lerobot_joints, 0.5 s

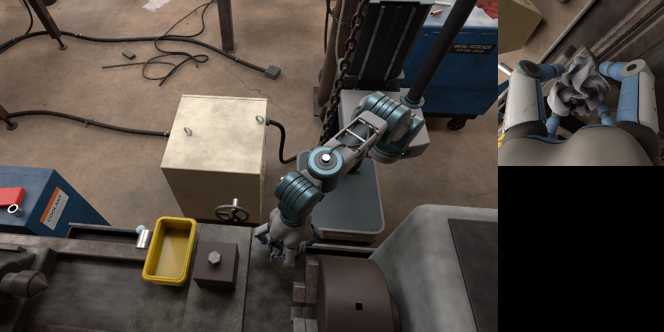R joints -2 43 37 59 2 83 -46, 588 -307 962, 0 -1 -100, 100 5 0, 89, tips 0 -51 157, 55 0 157, 0 57 157, -59 0 157. Torso joints 522. Camera 889 -354 1773, -55 -8 -83, -10 99 -3
{"j1.pos": -2.4, "j2.pos": 43.0, "j3.pos": 37.5, "j4.pos": 58.9, "j5.pos": 2.2, "j6.pos": 83.1, "j7.pos": -45.5, "grip.pos": 56, "thumb_x.pos": 0.0, "thumb_y.pos": -50.7, "thumb_z.pos": 156.9, "index_x.pos": 55.0, "index_y.pos": 0.0, "index_z.pos": 157.5, "middle_x.pos": 0.0, "middle_y.pos": 57.3, "middle_z.pos": 157.4, "ring_x.pos": -59.4, "ring_y.pos": 0.0, "ring_z.pos": 157.1, "t1.pos": 522.2}

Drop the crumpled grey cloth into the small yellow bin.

{"j1.pos": -2.5, "j2.pos": 43.9, "j3.pos": 33.1, "j4.pos": 59.0, "j5.pos": -0.9, "j6.pos": 87.8, "j7.pos": -41.2, "grip.pos": 45, "thumb_x.pos": 0.0, "thumb_y.pos": -45.3, "thumb_z.pos": 156.1, "index_x.pos": 45.0, "index_y.pos": 1.0, "index_z.pos": 156.5, "middle_x.pos": 0.0, "middle_y.pos": 45.6, "middle_z.pos": 156.4, "ring_x.pos": -49.4, "ring_y.pos": 1.0, "ring_z.pos": 157.2, "t1.pos": 522.2}
